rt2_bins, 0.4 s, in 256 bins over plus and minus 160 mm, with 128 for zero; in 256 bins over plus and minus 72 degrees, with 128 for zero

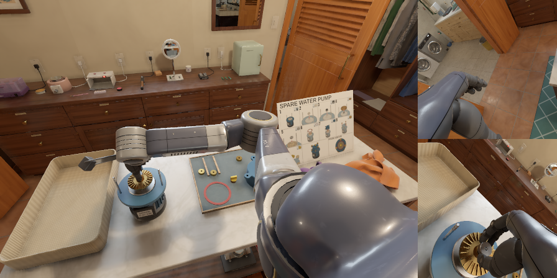R 532 -149 182, 1 0 -100, 96 -29 1, 17, tips 14 30 124, 24 60 125, 6 63 126, -10 43 56, -22 42 51. L 379 442 316, 0 0 -100, -94 -35 -1, 96, tips 15 12 123, 21 -106 124, 4 -106 125, -13 -107 122, -28 -104 102. Base. Head -43 40. Camera 80 -40 660, 57 -53 -63, -68 -73 0

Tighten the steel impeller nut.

0 128 128 128 128 128 128 196 124 108 134 130 138 131 129 141 133 128 128 128 128 128 128 128 128 128 128 128 128 0 128 128 128 128 128 128 128 128 128 128 128 128 128 128 128 128 128 128 128 128
